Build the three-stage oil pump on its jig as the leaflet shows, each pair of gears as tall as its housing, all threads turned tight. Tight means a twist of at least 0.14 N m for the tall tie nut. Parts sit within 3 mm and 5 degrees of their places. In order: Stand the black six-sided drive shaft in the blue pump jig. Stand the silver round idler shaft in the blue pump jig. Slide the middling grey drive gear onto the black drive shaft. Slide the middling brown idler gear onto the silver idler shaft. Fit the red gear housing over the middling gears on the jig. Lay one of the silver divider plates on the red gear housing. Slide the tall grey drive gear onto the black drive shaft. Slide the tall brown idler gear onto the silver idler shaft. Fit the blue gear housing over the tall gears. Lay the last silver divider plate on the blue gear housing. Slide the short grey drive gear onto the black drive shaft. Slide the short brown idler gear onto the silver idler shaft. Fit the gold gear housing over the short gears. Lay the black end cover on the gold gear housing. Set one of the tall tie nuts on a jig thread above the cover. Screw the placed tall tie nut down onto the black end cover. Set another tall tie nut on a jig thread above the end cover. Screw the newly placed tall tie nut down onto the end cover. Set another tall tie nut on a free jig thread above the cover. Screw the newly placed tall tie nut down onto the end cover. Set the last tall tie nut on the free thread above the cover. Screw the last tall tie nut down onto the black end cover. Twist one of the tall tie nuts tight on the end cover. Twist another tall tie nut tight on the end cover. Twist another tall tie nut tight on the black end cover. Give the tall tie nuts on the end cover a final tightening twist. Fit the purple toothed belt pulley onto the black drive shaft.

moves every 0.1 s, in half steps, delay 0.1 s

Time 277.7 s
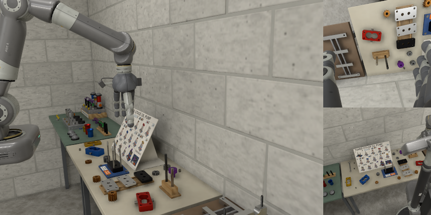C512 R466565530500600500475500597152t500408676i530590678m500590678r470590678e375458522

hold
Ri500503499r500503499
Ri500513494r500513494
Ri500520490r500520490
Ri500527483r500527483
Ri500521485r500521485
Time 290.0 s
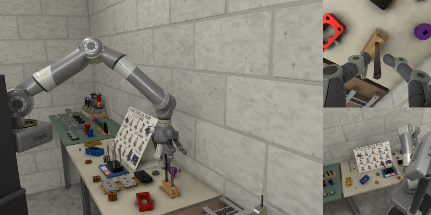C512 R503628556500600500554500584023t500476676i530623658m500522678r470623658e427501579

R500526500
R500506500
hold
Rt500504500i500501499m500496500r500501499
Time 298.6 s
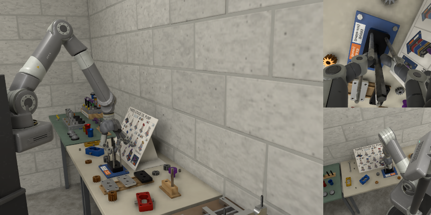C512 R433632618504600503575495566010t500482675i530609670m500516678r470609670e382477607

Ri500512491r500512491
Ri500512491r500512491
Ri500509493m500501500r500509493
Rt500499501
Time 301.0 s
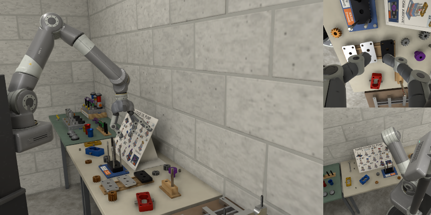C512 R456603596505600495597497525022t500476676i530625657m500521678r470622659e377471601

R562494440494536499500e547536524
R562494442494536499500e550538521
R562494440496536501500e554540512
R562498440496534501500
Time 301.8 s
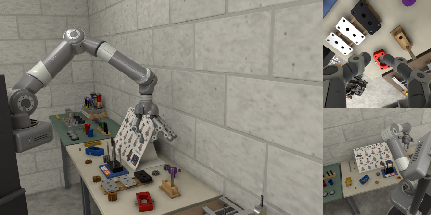C512 R484603569496599486595499469022t500476676i530625657m500521678r470622659e402490606

R562542440496536501500
R562546440496534501500
R562546440497534503500
R560544443499534502500
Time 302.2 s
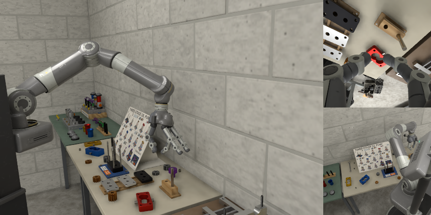C512 R498612555490598485583500444022t500476676i530625657m500521678r470622659e420506600

R555542446498530500500
R542532459498524500500
R520514481
hold
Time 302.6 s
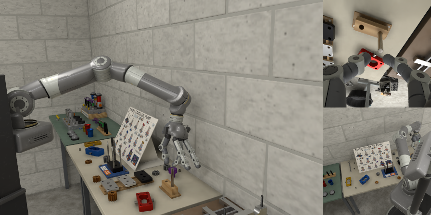C512 R510621544483598486567501426022t500476676i530625657m500521678r470622659e434522589

hold
hold
R500522500
R500544502e506528507
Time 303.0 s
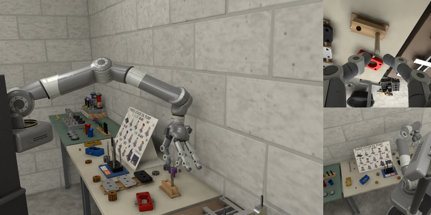C512 R510621544484598486567500426022t500476676i530625657m500521678r470622659e434523588

R501558504
R500560502
R500556500
R498548500
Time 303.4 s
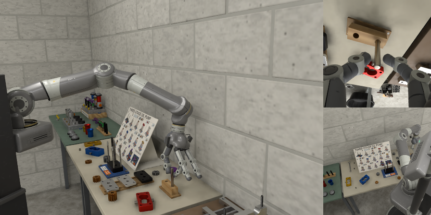C512 R510633544484598486567500426022t500476676i530625657m500521678r470622659e436530589

R498528500
R500508500
hold
Rt500505500m500496500r500503497
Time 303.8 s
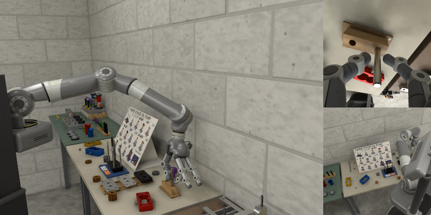C512 R510640544484598486567500426022t500476676i530625657m500521678r470622659e437533588

Rt500506500m500495500
Rt500506500m500495500
Rt500506500m500495500
Rt500506500m500495500
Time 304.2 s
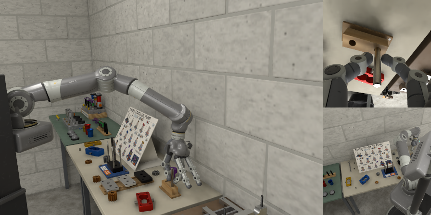C512 R510640544484598486567500426013t500481676i530625657m500517678r470621660e437533588

Rt500501500m500499500
Rt500508496i500497503m500487494r500502498
Rt500516492i500493506m500474487r500498501
Rt500522488i500493506m500466481r500495504
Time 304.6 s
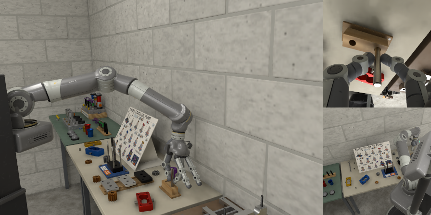C512 R510639544484598486567500426009t500484676i530624657m500515678r470621660e437533588

Rt500521489i500492506m500467482r500493505
Rt500521490i500492506r500495504
Ri500492506r500497502
Ri500492505
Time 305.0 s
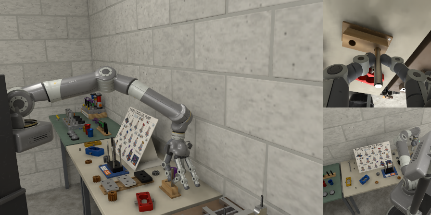C512 R510640544484598486567500426006t500485675i530615665m500514677r470609669e437533588

R500494500i500492505r500500499
R500476500i500492505r500501499
R498456500i500492504
R489448505
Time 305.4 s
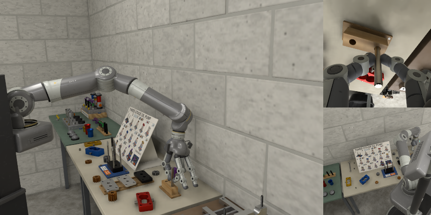C512 R510638544484598486567500426006t500486675i530605672m500514677r470604673e437532588

R478452511
R466462520i500495502
R460474522e472468537
R475488514
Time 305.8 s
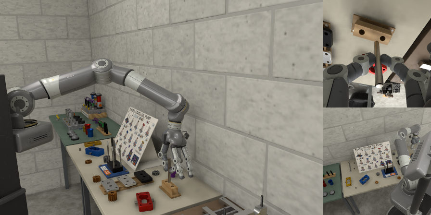C512 R506627546485598486567500426006t500485675i530598675m500514677r470603673e432523593

R493496504
hold
R500500500
hold
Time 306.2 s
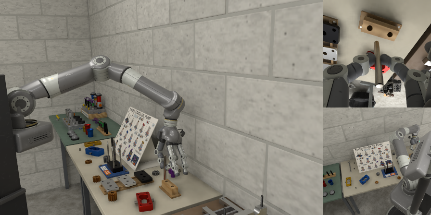C512 R503626548484598486567500426006t500485675i530595676m500514677r470603673e430521596

hold
hold
R500500502
R500500502
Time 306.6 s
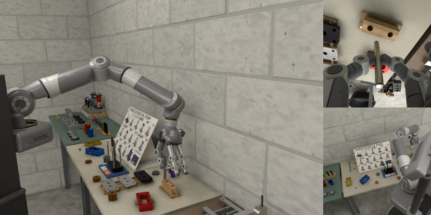C512 R502626548484598486567500426006t500485675i530595676m500514677r470603673e430521596

hold
hold
R481480517500512500500
R463458535500526498500
